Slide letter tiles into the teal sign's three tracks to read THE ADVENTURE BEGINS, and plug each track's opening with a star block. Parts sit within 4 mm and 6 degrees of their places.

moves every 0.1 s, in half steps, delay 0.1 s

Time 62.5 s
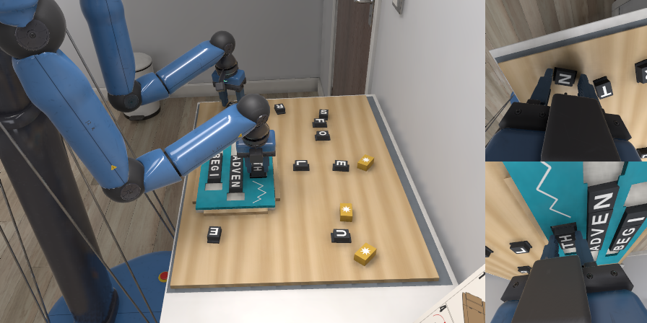C537 R500692498501594533400500501033e429652443 L482696590507598516591500459049e410655541

R500510500509500500500
R501508514504500500500 L500500500
R501502530
R499500538 L500498500
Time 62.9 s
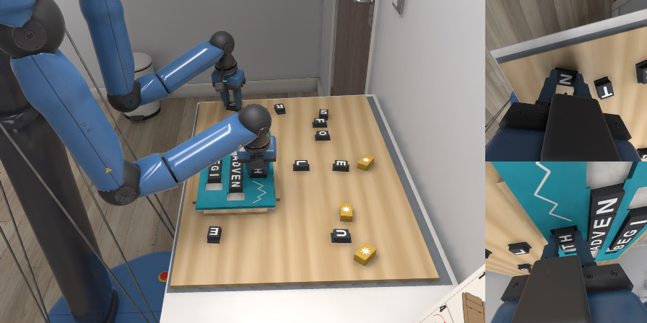C537 R500693499500591541400500501033e428653442 L481696590507598516591500460033e410655541

R499500538502500501516 L500494500
R501500528 L500482500
R500500512 L499470497500502500500
L498460483499512502500
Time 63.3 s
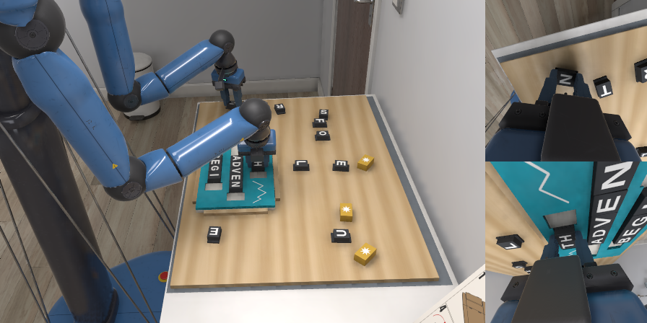C537 R500693507500591542400500501033e431652444 L481694590507598516591500459033e410655541

L497454464498526504500
R500496500 L494466433494550506500
R500490500 L491484404492572510500
R500478500 L488496389491582509490
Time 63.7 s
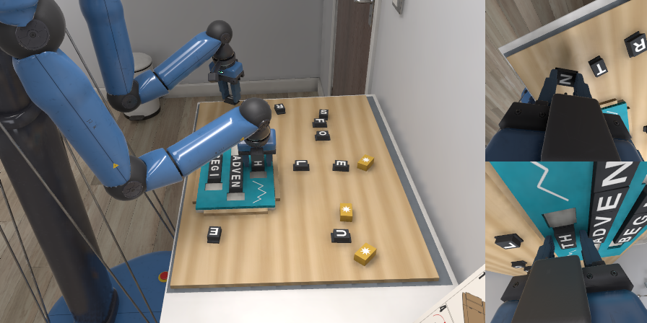C537 R500693507500591542400500501049e431652444 L480686582508599513581501441033e409655540

R503470499 L488500386490584506500
R513472498 L488500389491586504500
R528478499498502499500 L490500390490586501500
R556488499496506500500 L489502387491584500500
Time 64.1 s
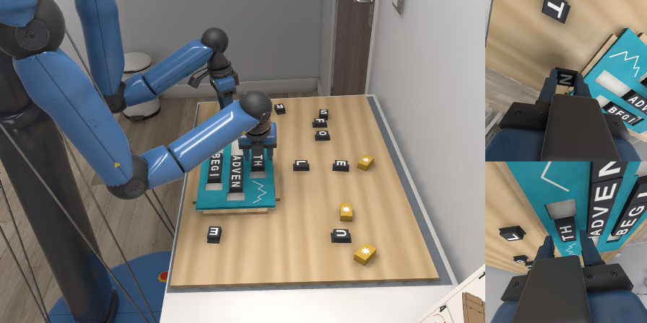C537 R501688507500591542400500501049e432652445 L478685558507600503530500405033e401654539

R582496497495510502500 L489502387490584497500
R593500497495510502500 L489500387489584494500
R593500497493510501500 L491498388490584492500
R591500496494512499500 L489500387490584490500
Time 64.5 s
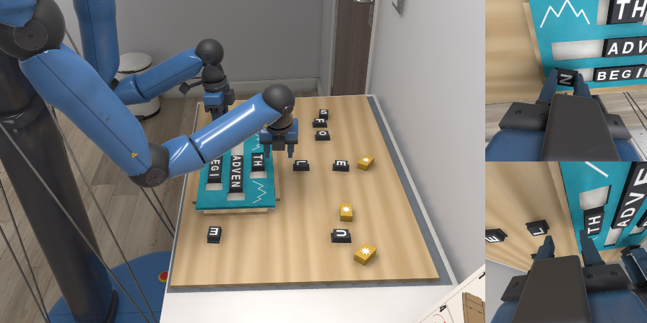C537 R517686507502592539400499506049e445647450 L476685533508599492468495406033e396653543

R591500496496512500500 L489500387491584488500
R591498496494510499500 L489498387490584485500
R591498496494510499500 L489498387490584485500
R591500497494510499500 L490502390491582484500
